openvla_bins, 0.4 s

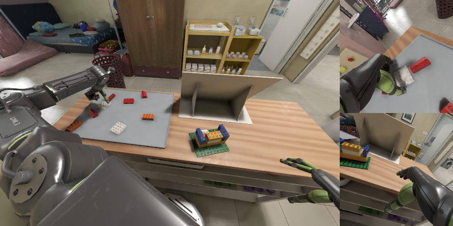R 405 228 386, -24 37 90, 24 -87 43, 96, tips 15 -12 123, 21 106 124, 4 106 125, -13 107 122, -28 104 102. L -421 -80 699, 0 68 74, 95 23 -21, 49, tips 15 -3 125, 15 -90 126, 6 -43 74, -10 -40 66, -21 -39 59. Base. Head 33 47. Camera 510, 0 -68 -73

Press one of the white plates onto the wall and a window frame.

128 128 128 128 128 128 255 128 128 128 128 128 128 128 128 128 128 128 128 128 128 128 128 142 144 128 127 127 128 128 131 128 128 125 128 128 128 128 128 128 128 128 128 128 128 128 128 128 128
